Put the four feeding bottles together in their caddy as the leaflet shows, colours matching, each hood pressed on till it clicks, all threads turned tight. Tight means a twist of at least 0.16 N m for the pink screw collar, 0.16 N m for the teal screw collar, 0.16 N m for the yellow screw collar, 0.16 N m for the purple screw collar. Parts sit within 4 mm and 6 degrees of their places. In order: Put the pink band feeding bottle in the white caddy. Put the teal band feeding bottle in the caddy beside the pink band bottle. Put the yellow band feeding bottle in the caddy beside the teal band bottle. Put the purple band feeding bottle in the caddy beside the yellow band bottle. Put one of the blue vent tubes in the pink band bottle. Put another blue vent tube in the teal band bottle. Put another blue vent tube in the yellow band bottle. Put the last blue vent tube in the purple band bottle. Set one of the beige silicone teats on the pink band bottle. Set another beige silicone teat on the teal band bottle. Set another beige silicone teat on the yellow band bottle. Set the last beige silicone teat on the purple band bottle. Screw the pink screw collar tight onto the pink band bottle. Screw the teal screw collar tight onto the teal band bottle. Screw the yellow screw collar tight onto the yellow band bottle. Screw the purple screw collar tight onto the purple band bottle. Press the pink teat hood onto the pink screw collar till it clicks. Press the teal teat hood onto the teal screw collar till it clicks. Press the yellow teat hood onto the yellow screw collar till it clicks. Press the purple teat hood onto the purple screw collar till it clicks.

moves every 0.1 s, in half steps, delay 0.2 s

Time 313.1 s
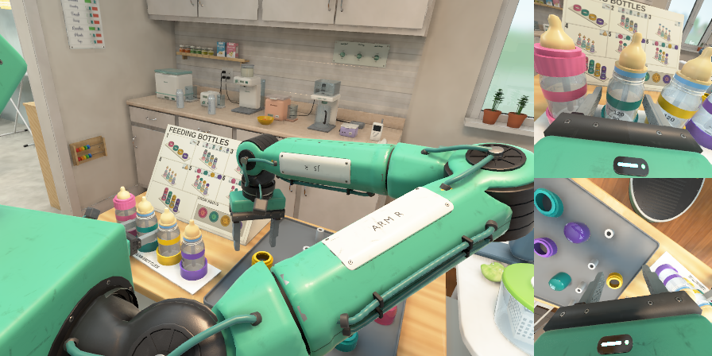C525 R504609393500600500404500471070e574540334 L427628438555509583584500445076e305625379

R579532455498462500500
R579532455498462500500
R579530455500460498500
R577530455500460498500
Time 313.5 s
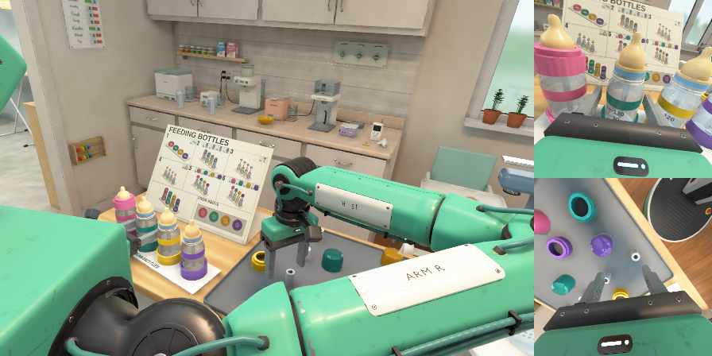C525 R521616383500600499416499445070e583553315 L427628438555509583584500445076e305625379

R577530455500462498500
R577530455500464498500
R565532461500466500500
R552532469500472500500
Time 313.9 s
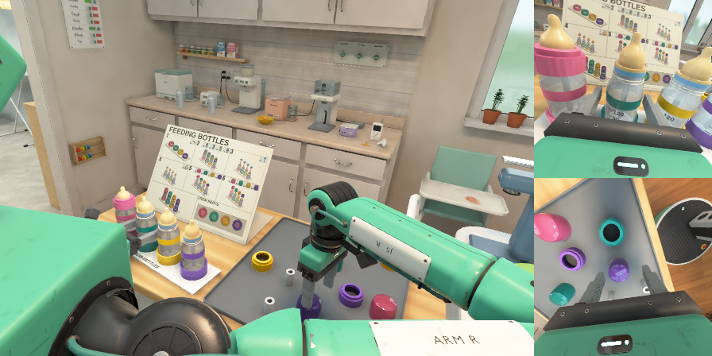C525 R536622375500600499433499426070e586566295 L427628438555509583584500445076e305625379

R536528479500482498500
R518520487500490498500
R505510493
hold
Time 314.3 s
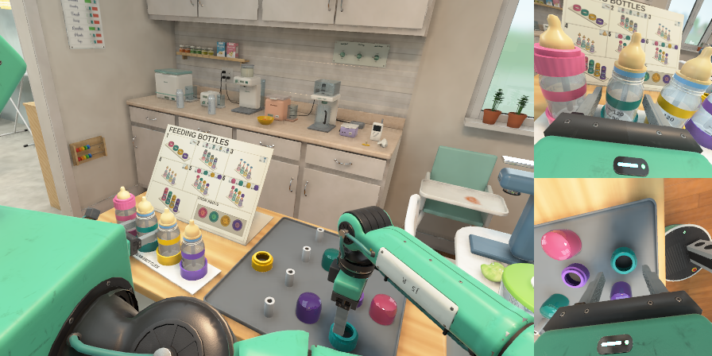C525 R550630367500600499453499412070e585575281 L427628438554509583584500445076e305625379

R498498498
R498498498
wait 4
R496498501
R494498501
hold
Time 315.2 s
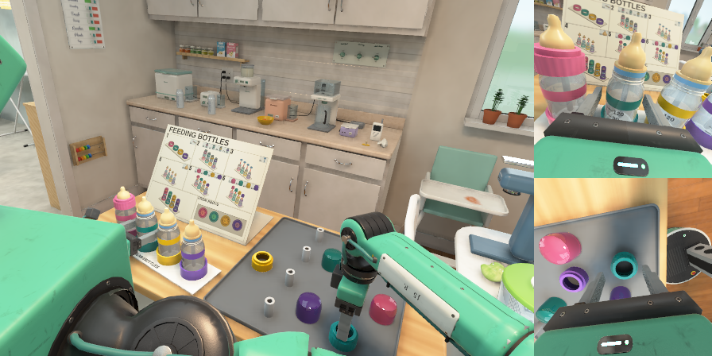C525 R551632366500600499454499411070e585575280 L427628438554509583584500445076e305625379

hold
hold
R497508496
R497520494
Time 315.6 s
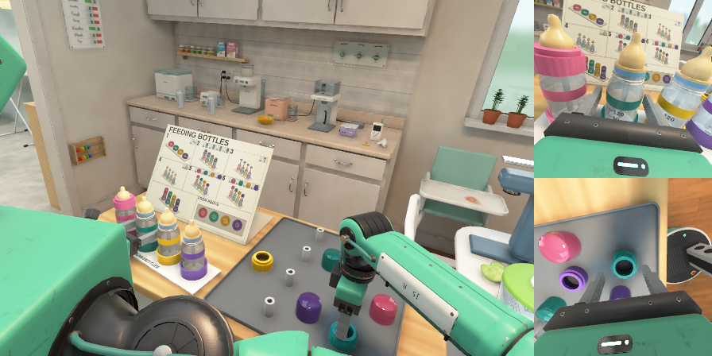C525 R551632366500600499454499411070e585575281 L427628438554509583584500445076e305625379

R497532494
R497540494
R497532496
R498520498
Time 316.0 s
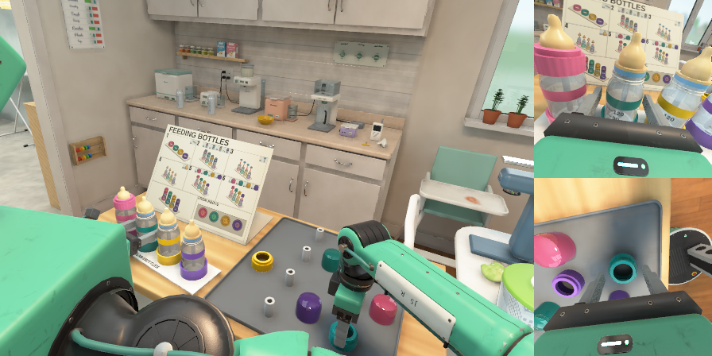C525 R551636366500600499454499411070e585575280 L427628438554509583584500445076e305625379

R498508498
hold
R498498498
hold
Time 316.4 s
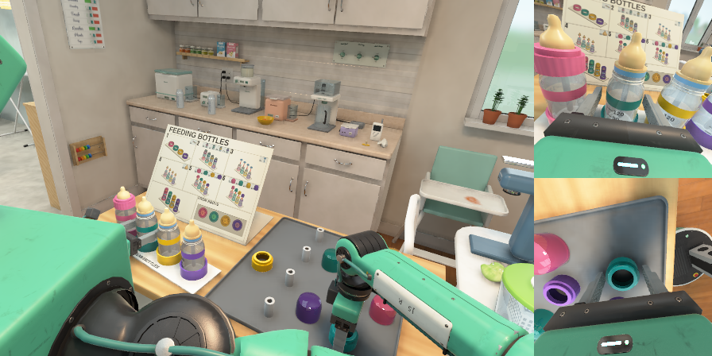C525 R550642365500600499454499411070e585575281 L427628438554509583584500445076e305625379

hold
R500498498500500500460 L498498498500500500460
R500498498500500500460 L498498498500500500460
R498498498500500500460 L498498498500500500460
R498498498500500500490 L498498498500500500490
R498488498500498500490 L498498498500500500490
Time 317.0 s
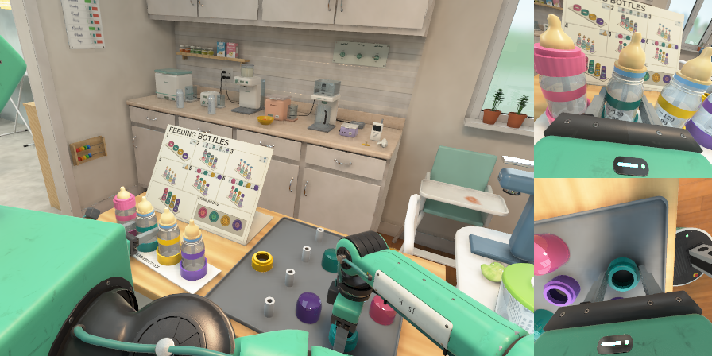C525 R551642365500600499454499411058e585575281 L427628438554509583584500445057e305625379

R496472501500498500490 L498498498500500500490
R487448506500494500500 L498498498500500500490
R472424514500486500500
R451420523500474498500
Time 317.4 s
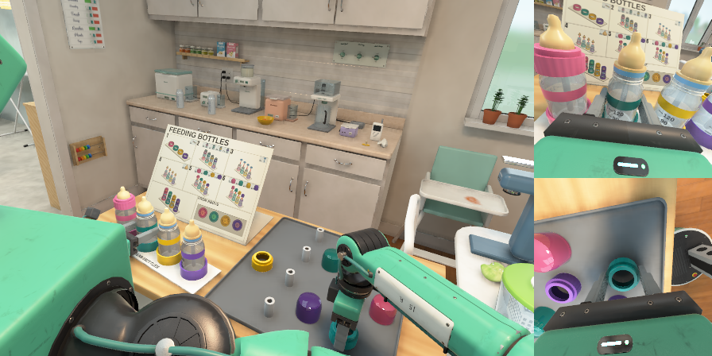C525 R550639365500600499455499411056e585575281 L427628438554510583584500445054e305625379

R432432533500464498500
R421448541500458500500
R417460542500456502500
R417466542500454502500
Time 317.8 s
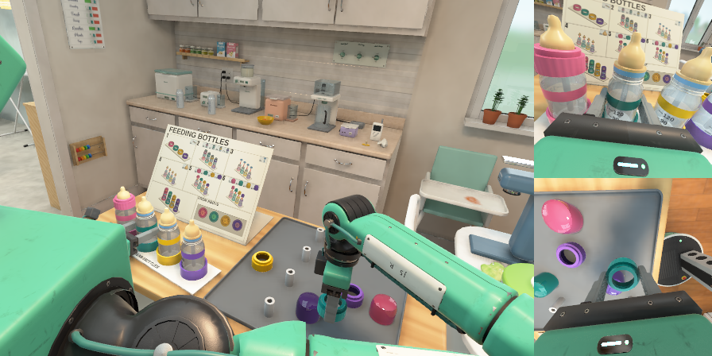C525 R543626369501600499468499405056e586569291 L427628438554510583584501445054e305625379

R419466541500454502500
R419466541500456502500e477448598
R417466542500456500500e471448599
R417466542500456500500e467452595
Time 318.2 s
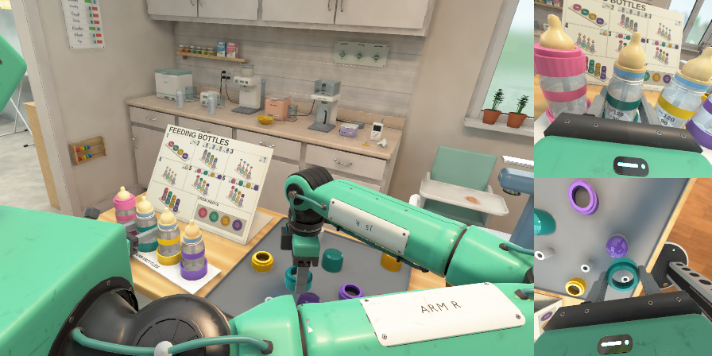C525 R524616380501600499505499400056e585559312 L427628438554510583584500445054e305625379

R419468541500456502500e460456590
R419468541500454502500
R419466541500454500500
R419466541500456500500
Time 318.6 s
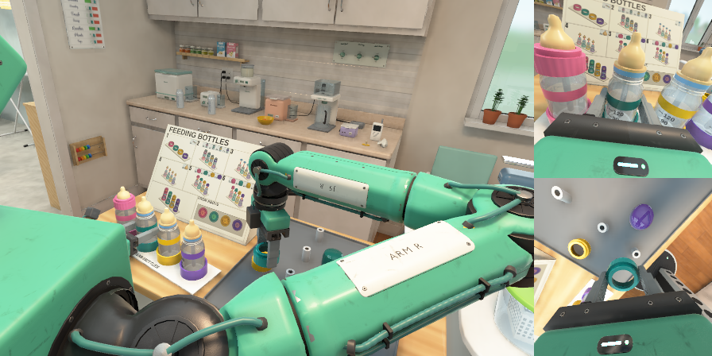C525 R508610389501600499534499406056e577548332 L427628438554510583584500445054e305625379

R419468541502456502500e444470576
R419468541502456502500
R419468541500456500500
R419472541500456500500
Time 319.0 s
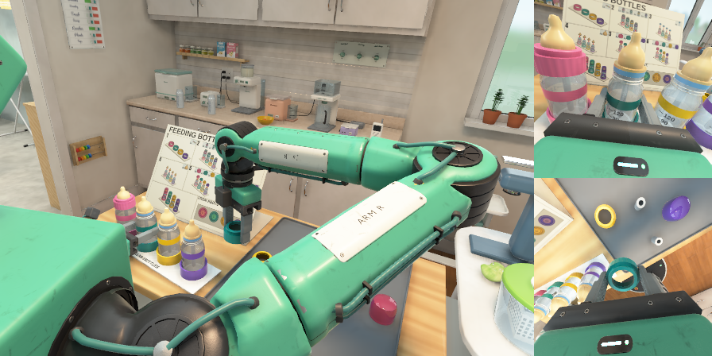C525 R489603400501600499567499425056e566541350 L427628438554510583584500445054e305625379

R421480543500456502500
R421486541500454502500e430494562
R419490541502454502500e427494558
R419492541502456500500e427500556
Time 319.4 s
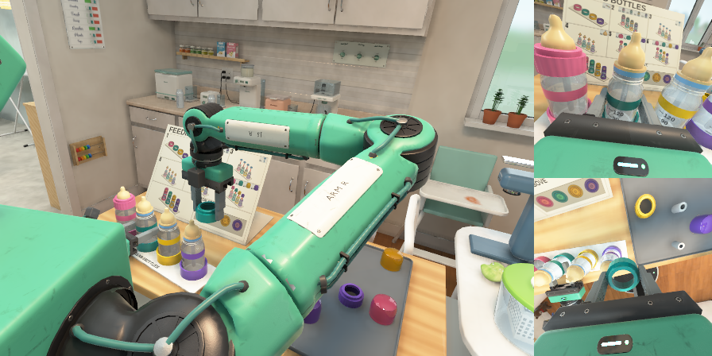C525 R474597408501600499585499448056e552538366 L427628438554510583584500445054e305625379

R421494541500456500500e425506555
R421494541500456502500e424508549
R421494541502456502500
R421494541502456500500
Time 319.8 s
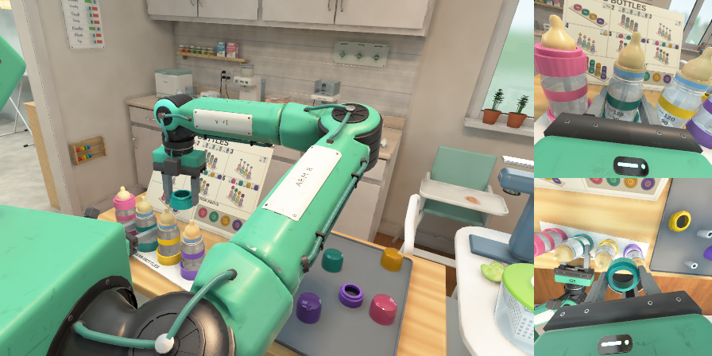C525 R454595419501600499599499484056e536537378 L427628438554510583584500445054e305625379

R421494541502456500500
R426500538502458502500
R438510533502464502500
R455518524500474502500
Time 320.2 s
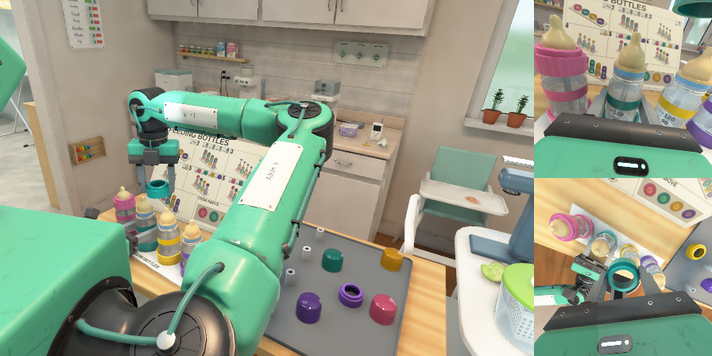C525 R437594429501600499598499517056e518539387 L427628438554510583584500445054e305625379

R475522511500484500500
R492518503
R500508500
hold
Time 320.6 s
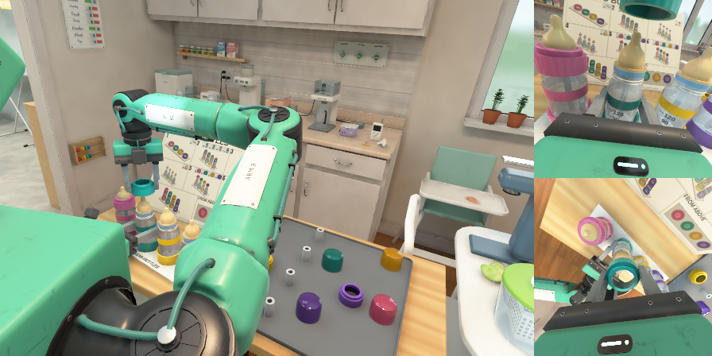C525 R426598435501600499593500537056e507544392 L426628438554510583584500445054e305625379

hold
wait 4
R505498495 L504498497
hold
hold
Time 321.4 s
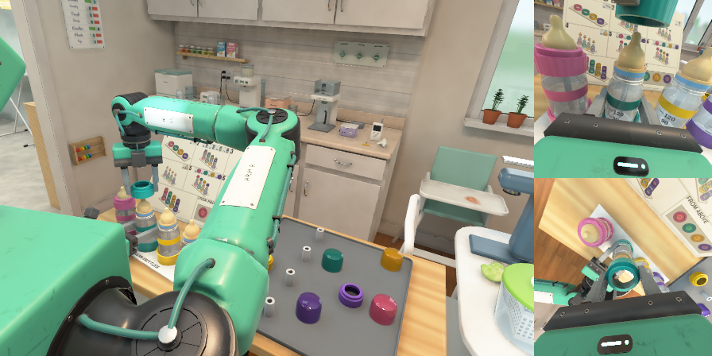C525 R426599435501600499593499538056e507544392 L426628438554510583584500445054e305625379

hold
R502510498
R500522500
R500534500e499514504
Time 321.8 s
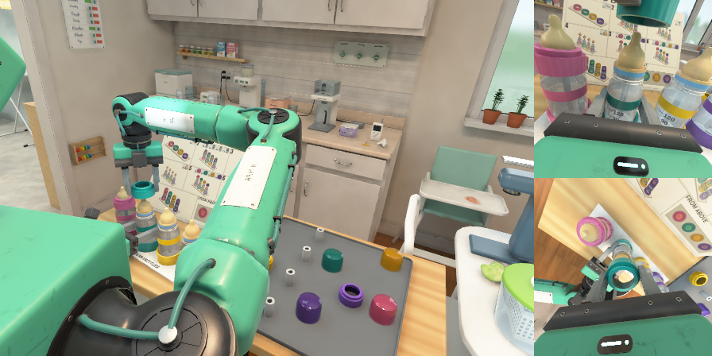C525 R426599435501600499593500538056e508544392 L427628438554510583584500445054e305625379

R500540500
R502534498
R501522496
R501508496
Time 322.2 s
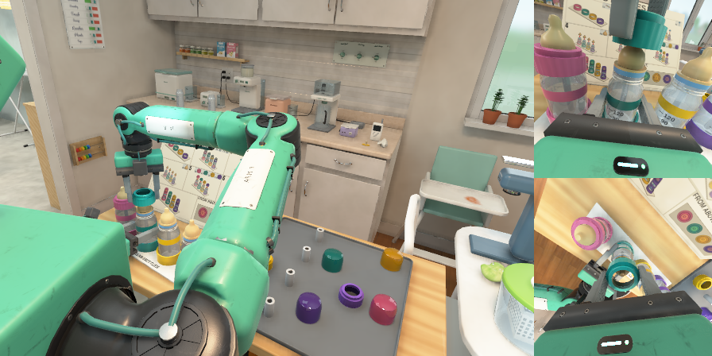C525 R426606436501600499593499538056e507547393 L427628438554510583584500445054e305625379

hold
R502498498
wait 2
R502510498
R502522498
